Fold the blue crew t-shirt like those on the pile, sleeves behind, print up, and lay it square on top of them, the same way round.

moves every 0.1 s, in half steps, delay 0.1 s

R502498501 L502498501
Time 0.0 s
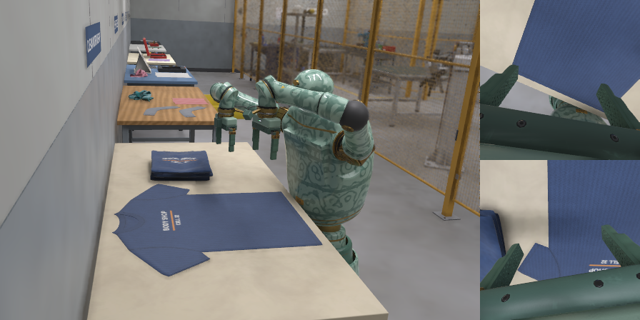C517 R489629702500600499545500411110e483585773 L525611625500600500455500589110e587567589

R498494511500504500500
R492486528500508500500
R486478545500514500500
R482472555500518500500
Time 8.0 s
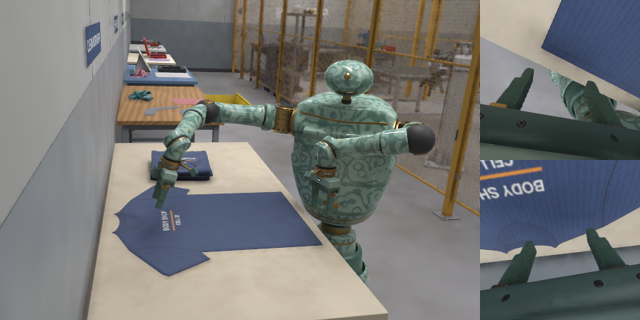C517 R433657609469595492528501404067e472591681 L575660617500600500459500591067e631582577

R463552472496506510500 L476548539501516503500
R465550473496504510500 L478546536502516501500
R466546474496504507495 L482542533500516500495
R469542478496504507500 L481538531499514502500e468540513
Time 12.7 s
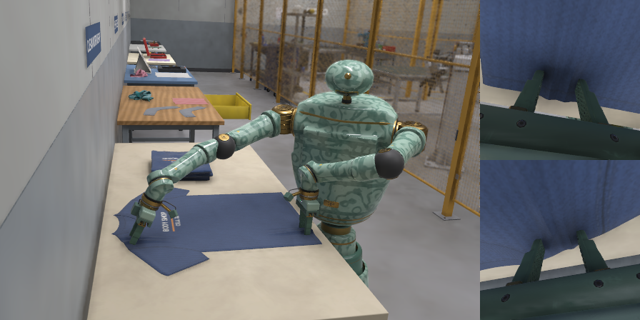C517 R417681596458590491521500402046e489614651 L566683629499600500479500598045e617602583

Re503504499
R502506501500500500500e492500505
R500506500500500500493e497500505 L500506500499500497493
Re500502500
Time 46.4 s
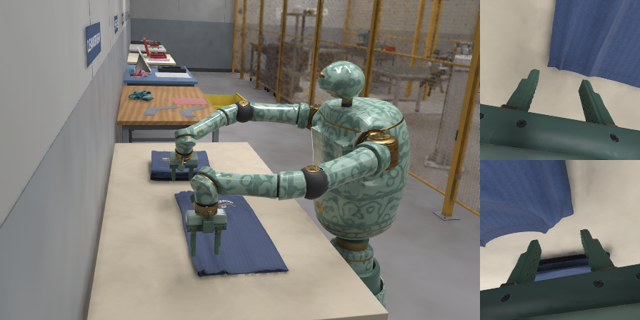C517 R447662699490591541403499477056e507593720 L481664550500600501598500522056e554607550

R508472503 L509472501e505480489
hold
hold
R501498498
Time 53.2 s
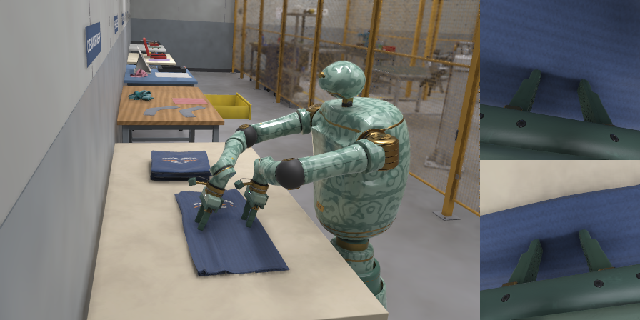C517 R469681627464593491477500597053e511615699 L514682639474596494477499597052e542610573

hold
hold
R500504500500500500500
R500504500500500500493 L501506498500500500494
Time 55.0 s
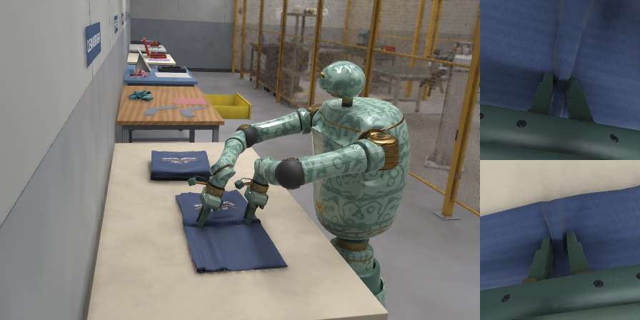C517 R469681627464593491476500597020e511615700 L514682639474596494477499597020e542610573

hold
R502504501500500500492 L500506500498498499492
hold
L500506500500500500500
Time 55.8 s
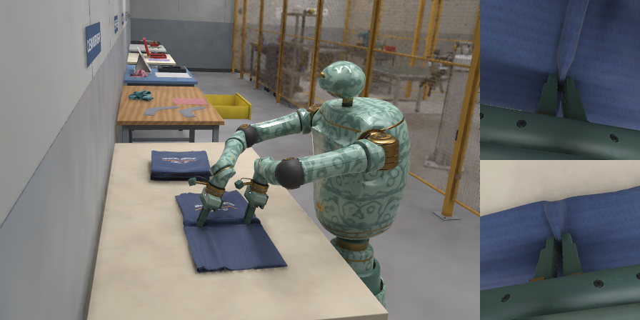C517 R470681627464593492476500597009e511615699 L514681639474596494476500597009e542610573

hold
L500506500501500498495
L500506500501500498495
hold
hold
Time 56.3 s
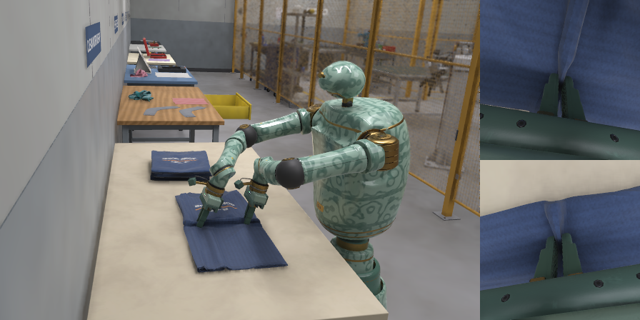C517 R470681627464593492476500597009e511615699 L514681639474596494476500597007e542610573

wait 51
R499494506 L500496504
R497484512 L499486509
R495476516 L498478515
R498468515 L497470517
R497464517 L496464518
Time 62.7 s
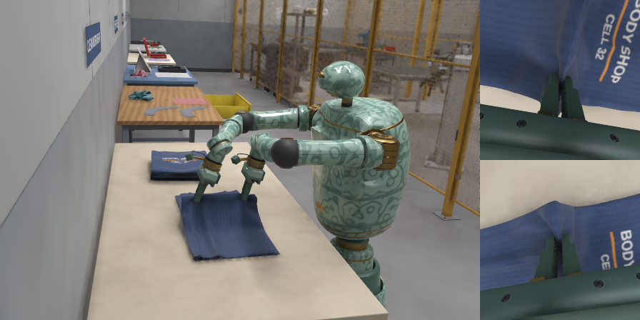C517 R465659639464593492478500598008e507601713 L510659649474597494478500598006e538593582

R491454523501502498500 L490456520
R489456521 L490458520502502501500
R490460520500502500500 L491458518
R491464518502504501500 L493464515502502501500
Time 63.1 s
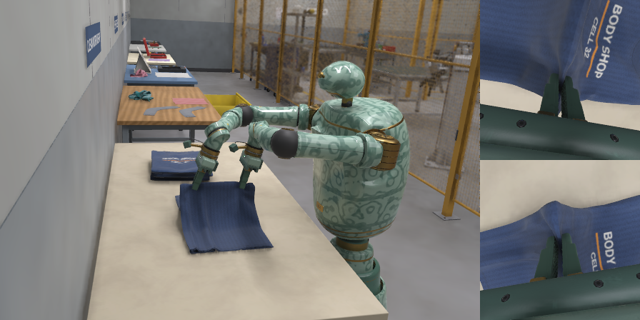C517 R463651643464593492479500598008e507597716 L508651653474597495479499598006e538589585

R494468517 L493466515503504502500
R493472515 L493470512
R495476511 L495476508503502499500
R497484508500502500500 L497486505
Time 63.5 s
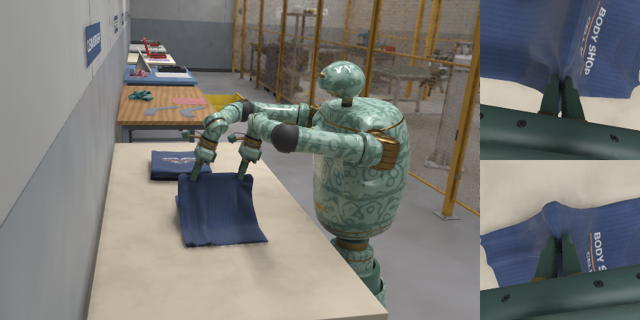C517 R461643647464593494481499598008e507592719 L506643656473596497481497598006e538585587

hold
R500500500
hold
hold
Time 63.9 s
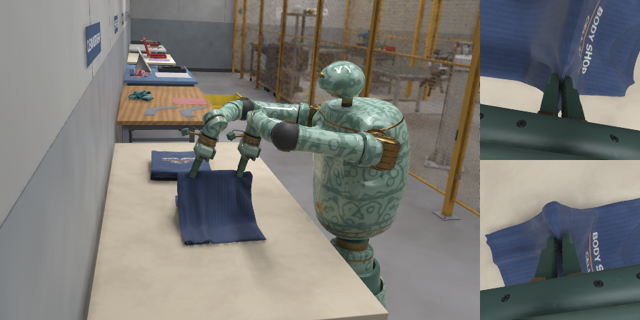C517 R461642648464593494482499598008e507591719 L505642657474596498482497598006e538585587

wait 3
R499486506 L499486506502500501500
R494474513502500501500 L495474511503502502500
R492466516502502501500 L493468515503502502500
R491464518 L492464514504502500500
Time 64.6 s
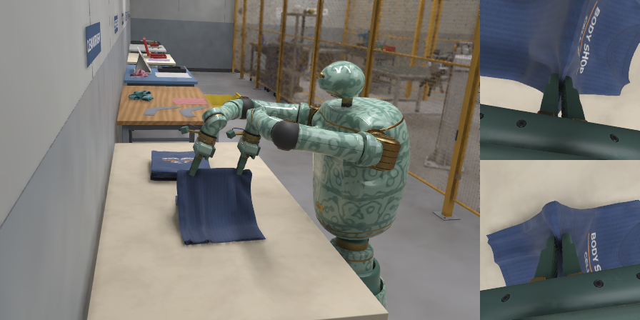C517 R460638650464593495482499598008e507589720 L505639658473596500482495598006e538583588

R489460521502504501500 L491458515506502501500e500492507
R488456523 L489456517506504501500
R488452523503504499500 L487454520508504503500
R487448525 L487450520511504502500
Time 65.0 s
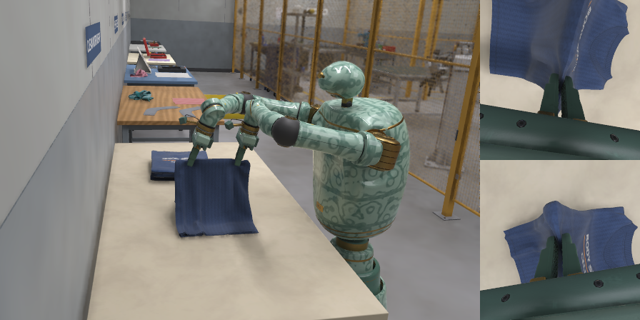C517 R457630654463593496484498599008e508584722 L502630662473596504484491598006e539580590

R486446527504504500500 L487446520511504502500
R485444528 L486444522511504502500
R485442528503504502500 L487442525511504502500
R484440530503504502500 L486442527512502503500
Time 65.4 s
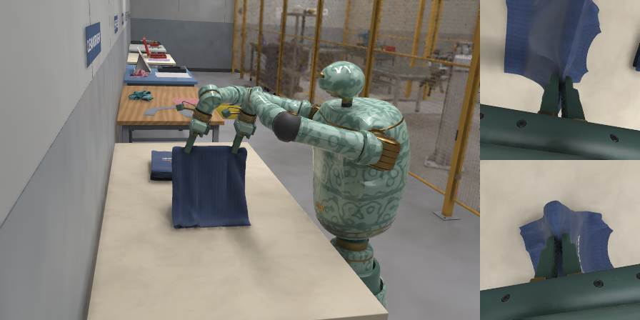C517 R454618660463593499487496599008e510577723 L499619667472595513487483598006e539576592

R485440531504504500500 L484440525512502503500
R485440531 L487440525512504503500
R485440531503502499500 L487440525512504503500
R488440530504504500500 L487440525511504502500
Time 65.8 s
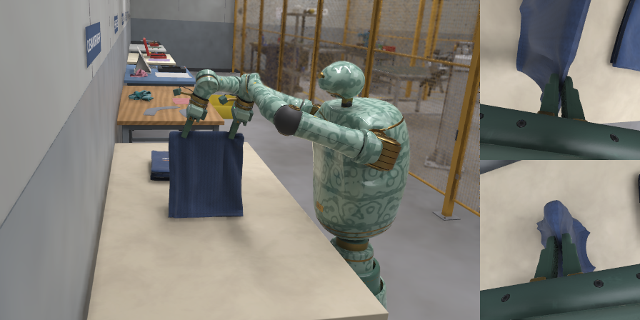C517 R451607666463593502489493599008e511571723 L496608671471594520489476596006e540573595

R488440528 L489440526509502501500
R488442528502502501500 L490442524509502501500
R490446527502502501500 L491446525508502503500
R491448525 L492448524508502503500
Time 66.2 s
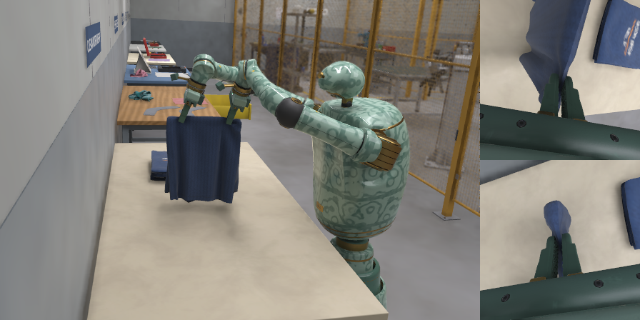C517 R448595672463593504491492599008e514564722 L493595677471592527491469595006e542569601

R494450525502502501500 L494452522506502501500
R495452523502502501500 L495454520506500501500
R495458520502502501500 L495458520503500502500
R496462518 L496460518
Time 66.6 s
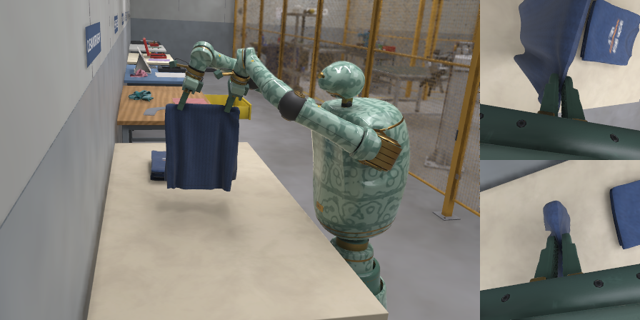C517 R446584678463593506492491599008e517559720 L491585682471590532492465593006e544565609

R497466517 L497466517502500501500
R498470515 L499470513
R499482506 L500482507
hold
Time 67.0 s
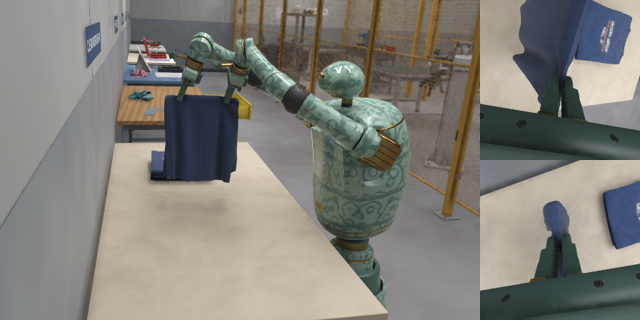C517 R445577682463593506492490599008e519555717 L490577685471590533492464593006e548561618

hold
R502498501
hold
hold
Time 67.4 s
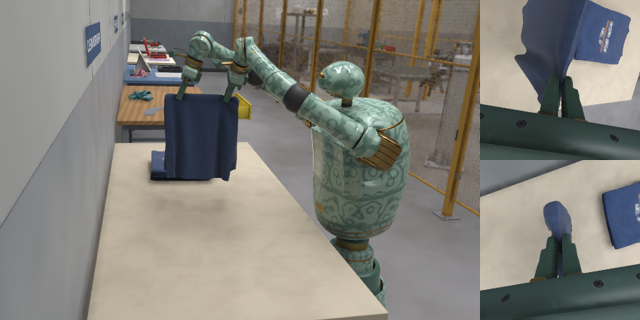C517 R445576681463593506492490599008e519555717 L490577686471590533492464593006e548561618

hold
R502500501 L500498500
hold
hold
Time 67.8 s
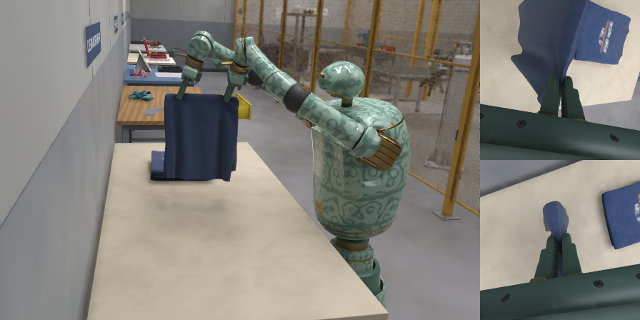C517 R445577682463593506492490599008e519555717 L490577685471590533492464593006e548561618

hold
hold
hold
hold
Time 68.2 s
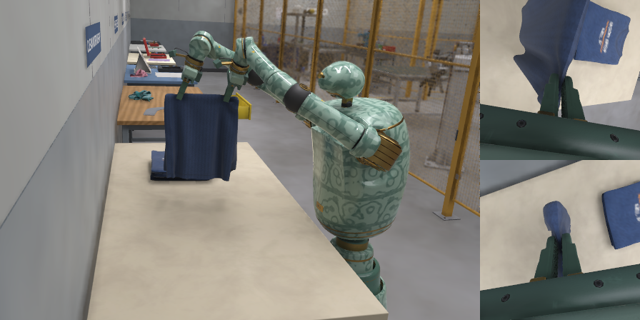C517 R445577682463593506492490599008e519556717 L490577686471590533492464593006e548561618

hold
hold
hold
hold
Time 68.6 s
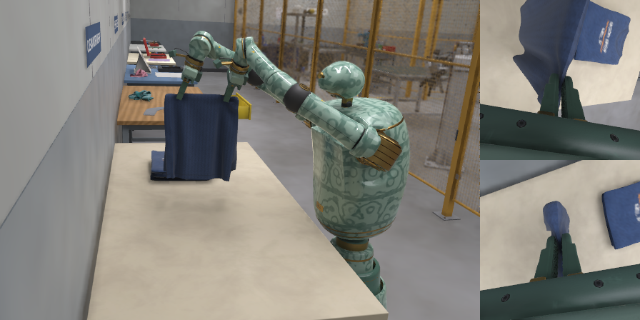C517 R445577682463593506492490599008e519556717 L490577686471590533492464593006e548561618

hold
hold
hold
B500497500
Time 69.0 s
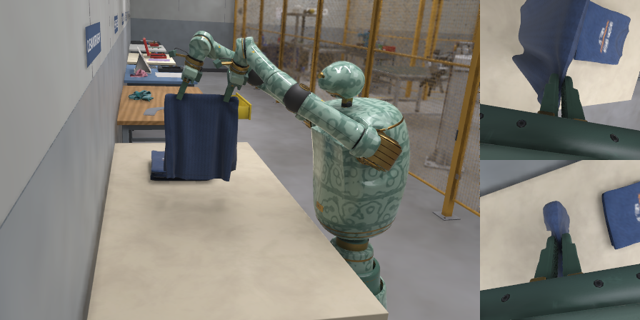C517 R445577682463593506492490599008e519556717 L490577686471590533492464593006e548561618

B500492500
B499487501
B499483501
B499479501
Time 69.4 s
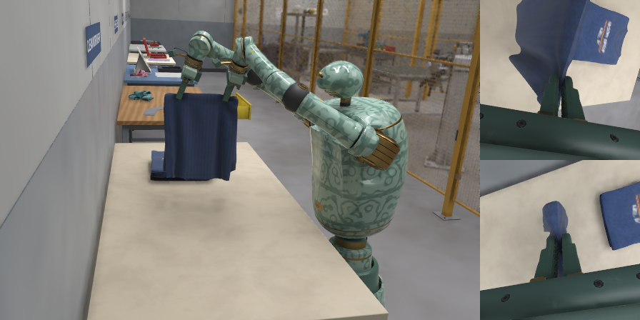C517 R444577685463593506492490599008e518555720 L489577689471590533492464593006e548561621

B498474502
R502498501 B498470502
B498466502
B498463503
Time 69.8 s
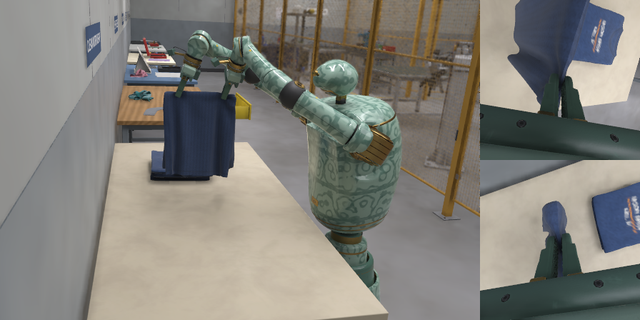C517 R441576698462592506492490599008e515555734 L487577702471590532492464593006e545561635

B498460503
B498456503
B498453503
B497450503
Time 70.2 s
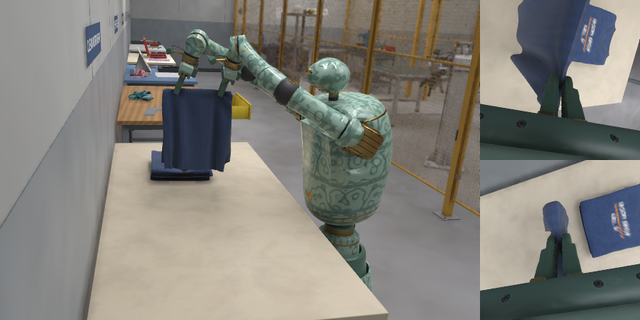C517 R438576712462592506491490599008e512555747 L483577716470590532491464593006e543561648

B497448504
B497446504
B497445504
B497443504
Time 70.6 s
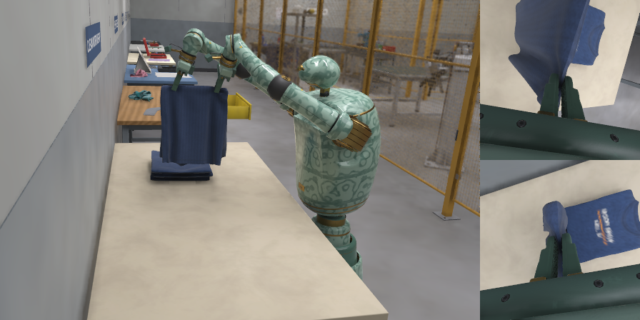C517 R432577735462593505489490599008e505555773 L477577740470590532490464593006e537561675

B497442504
B497442504
B497441504
B497441504
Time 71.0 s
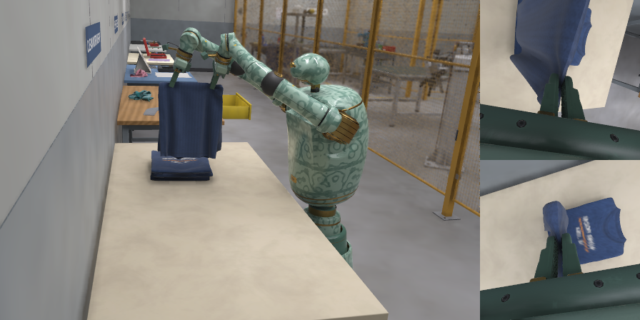C517 R427577755462593505488490599008e500555790 L472577760470590531489464593006e534561692

B497442504
B497442504
B497443504
B497445504
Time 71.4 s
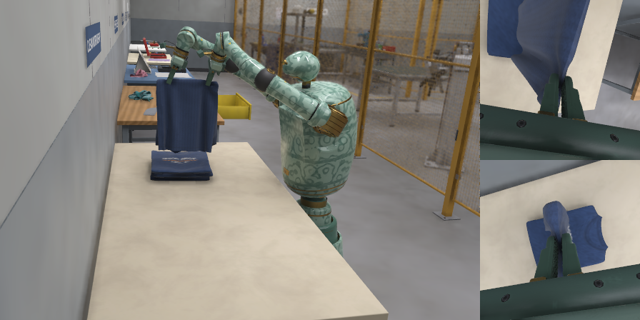C517 R420577780462593504487490599008e492555819 L465577786469590531488464592006e527561722

B497447503
B497449503
B497452503
B498454503
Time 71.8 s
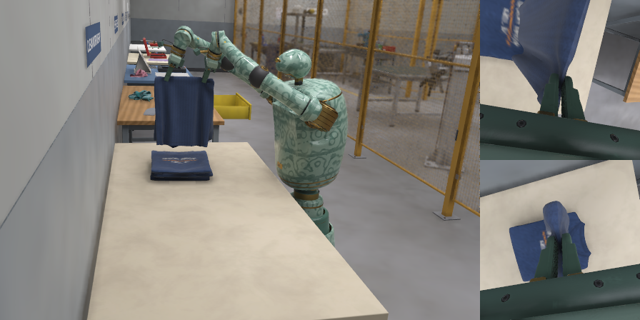C517 R415577800462593504486490599008e486555840 L460577806469590531487464592006e522561743

B498457503
B498461503
B498464503
B498467502
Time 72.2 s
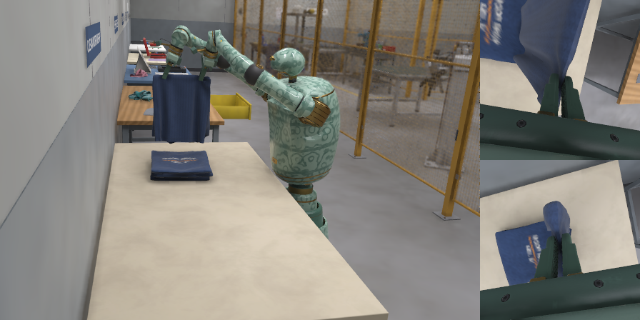C517 R410577813462593503485490598008e482555852 L456577820469590530486464592006e519561755

B498472502
B499476502
B499480501
B499484501
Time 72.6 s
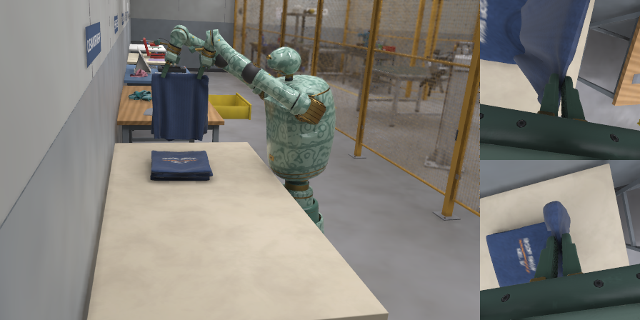C517 R407577824462593503485490598008e479555864 L452577831468590530485464592006e516561767

B500489501
B500494500
hold
hold
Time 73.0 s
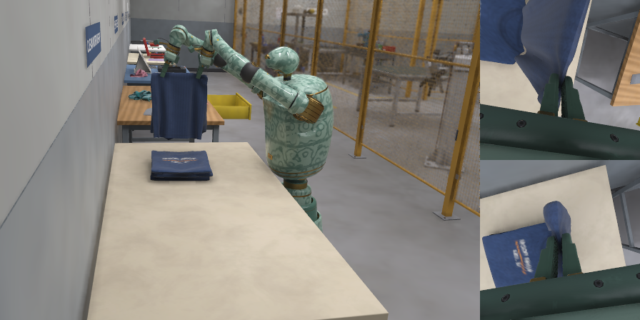C517 R406577827462593503485490598008e477555868 L451577835468590530485464592006e514561772

hold
hold
hold
hold
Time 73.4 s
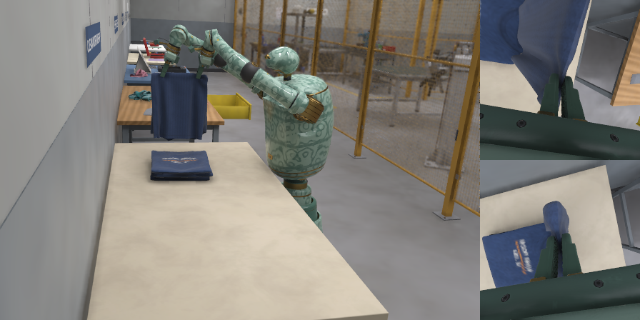C517 R406577827462593503485490598008e477555868 L451577835468590530485464592006e514561772

hold
hold
hold
hold
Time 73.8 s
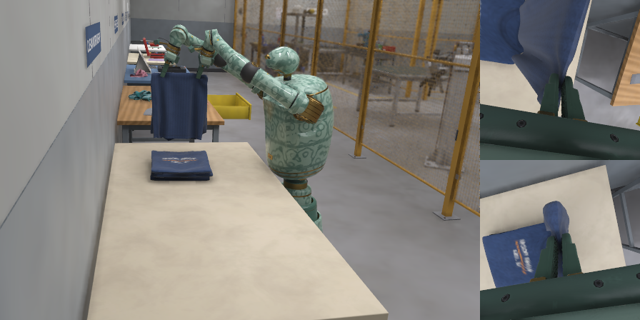C517 R406577827462593503485490598008e477555868 L451577835468590530485464592006e514561772

hold
hold
hold
hold
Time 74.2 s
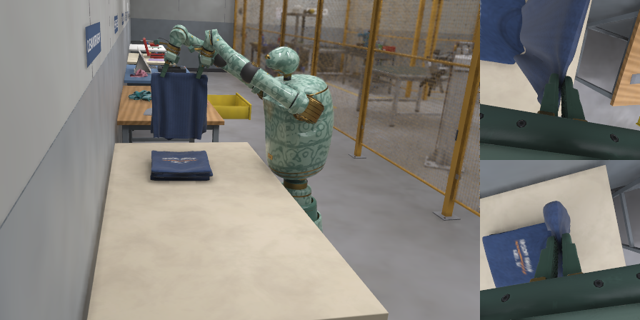C517 R406577827462593503485490598008e477555868 L451577835468590530485464592006e514561772

hold
hold
hold
hold
R501498503 L501498503
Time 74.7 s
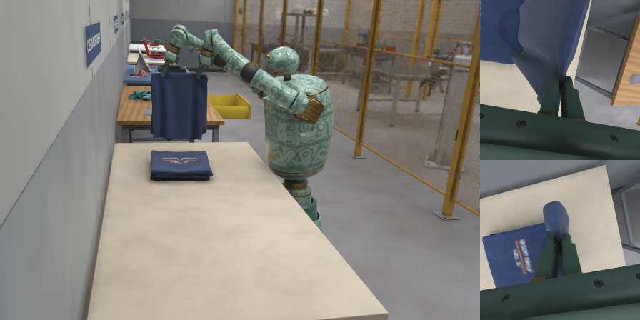C517 R406577827462593503485490598008e477555868 L451577835468590530485464592006e514561772

R501498506502500501500 L501498506502500501500
R501502510504500500500 L500502512506500501500
R499506513506500501500 L499506513508500503500
R497512517506500501500 L497512517509500501500
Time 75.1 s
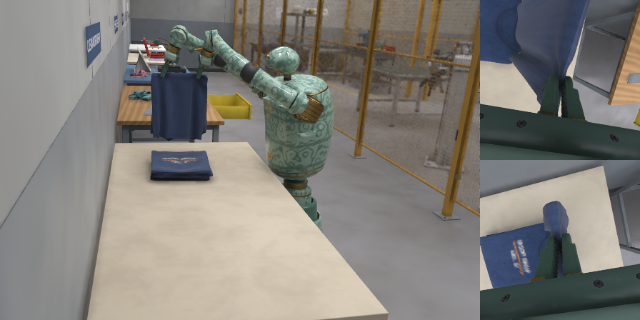C517 R406577829462592505485488598008e477555869 L451578836468589532485461591006e514561772

R496518521506500501500 L496516521509500501500
R497524524509500501500 L497522524511500502500
R498528522509500501500 L498528522511500502500
R499530521509500501500 L497532520511500502500
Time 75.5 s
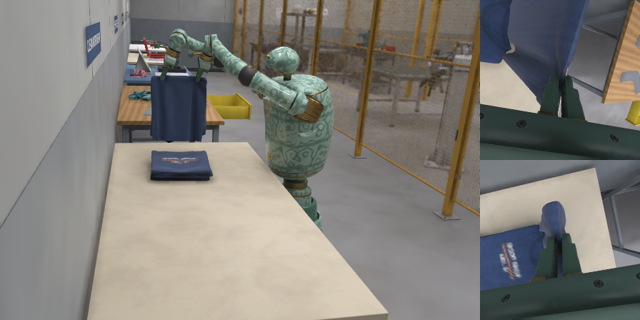C517 R405582833461592510485482597008e476557873 L450582841467586538486455588006e512564770

R498532522508500503500 L498534522511500502500
R499536521506500501500 L499536521508500503500
R499538516504500500500 L498536518506500501500
R498536511504500500500 L498536511506500501500
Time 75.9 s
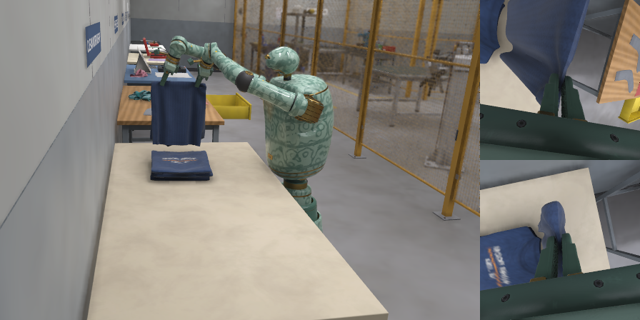C517 R404591838460590516485477596008e475561879 L449591846466583544486449585006e509572767

R500534507 L499536506
R502532504 L501534503
R502528501 L503530502
R503524499 L503526499
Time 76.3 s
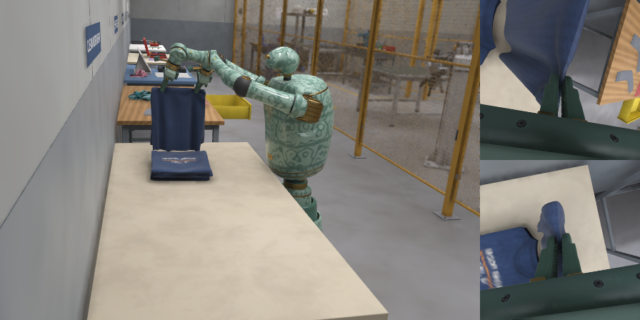C517 R404597839460590517485476596008e474563882 L449598846466582545486448584006e507575765

R503522499 L501522498
R503514499 L503514499
R502508501 L502508501
hold
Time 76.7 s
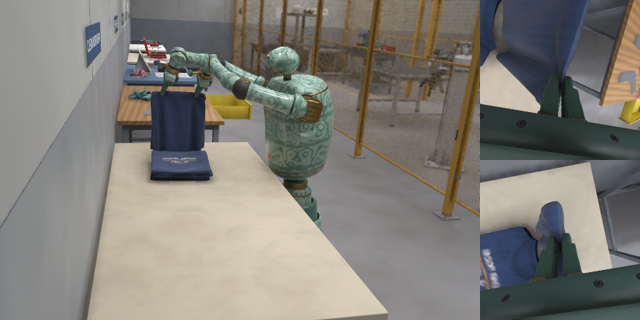C517 R404601839460590517485476596008e473566883 L449602846466582545486448584006e506578763

hold
hold
hold
hold
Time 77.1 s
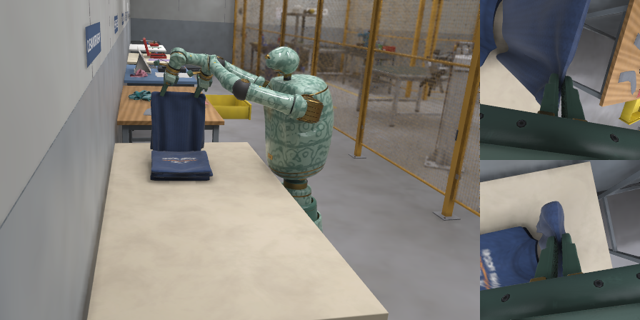C517 R404602839460590517485476596008e473566883 L449603846466582545486448584006e506579763

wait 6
B501504500
B503515500
B505530499
B507543499
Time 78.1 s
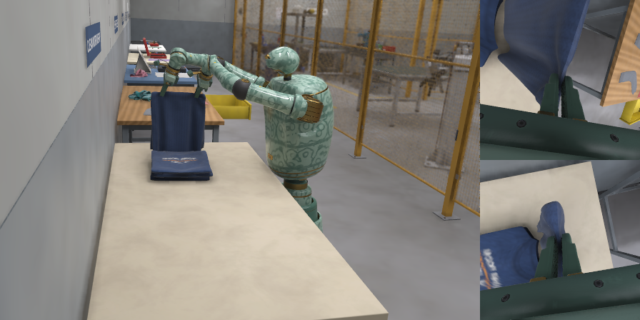C517 R404602836460590516485476596008e474566877 L449603843466583545486449585006e507579757

B509550499
B510551499
B508546499
B506536500
